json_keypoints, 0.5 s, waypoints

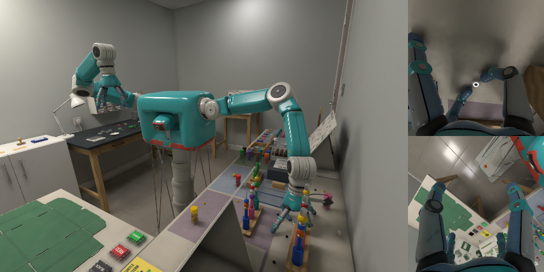R 349 -61 398, 0 0 -100, 0 100 0, 126, tips 0 -73 123, 72 0 123, 0 72 123, -72 0 123. L 247 695 -1, 2 0 -100, 55 84 1, 24, tips 0 19 111, 96 0 108, 0 -19 111, -96 0 108. Base. Camera 858 740 496, -80 -52 -29, -53 84 -5
{"right": {"points": [349.2, -60.6, 517.8, 349.1, -133.6, 397.8, 349.1, 12.5, 397.8], "thumb": [0.0, -72.6, 123.2], "index": [72.4, 0.0, 123.3], "middle": [0.0, 72.4, 123.3], "ring": [-72.4, 0.0, 123.3]}, "left": {"points": [244.5, 695.3, 119.1, 259.2, 713.4, -0.7, 235.0, 676.6, -1.1], "thumb": [0.0, 18.7, 111.1], "index": [96.3, 0.0, 108.2], "middle": [0.0, -18.7, 110.9], "ring": [-96.3, 0.0, 108.4]}, "base": [0.0, 0.0, 0.000]}

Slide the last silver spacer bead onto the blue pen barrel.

{"right": {"points": [349.4, -60.3, 517.7, 349.3, -133.3, 397.7, 349.3, 12.8, 397.7]}, "left": {"points": [244.5, 695.3, 120.5, 256.6, 709.5, 0.7, 237.4, 680.3, 0.4], "thumb": [0.0, 14.6, 111.0], "index": [95.9, 0.0, 108.5], "middle": [0.0, -14.8, 110.7], "ring": [-96.1, 0.0, 108.8]}}
